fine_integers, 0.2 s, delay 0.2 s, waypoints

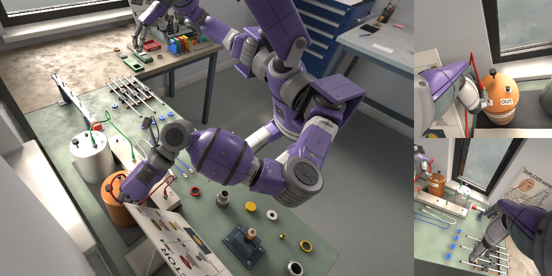R 471 -291 315, -2 14 -99, 99 14 0, 96, tips 15 -12 123, 21 106 124, 4 106 125, -13 107 122. L 696 156 150, 18 -27 -95, -83 -56 0, 2, tips 21 -34 106, 19 -58 107, 7 -43 69, -10 -40 61. Base. Camera 713 503 720, -38 -57 -73, -88 45 11
47110,-29124,31531,-19924,-22918,-1413,9600,1497,-1199,12308,2109,10566,12423,398,10623,12530,-1252,10670,12162,69577,15560,15037,26120,-13889,4365,156,2056,-3436,10626,1869,-5842,10738,660,-4343,6900,-999,-4031,6083,0,0,0

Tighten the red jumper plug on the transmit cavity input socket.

47166,-29120,31491,-19973,-22883,-1372,9600,1493,-1193,12310,2113,10562,12425,393,10619,12531,-1256,10666,12164,69668,15248,15033,22469,-18427,3751,20,1973,-4965,9749,2128,-4159,9759,663,-4345,6423,-999,-4131,5783,-45,-34,-2
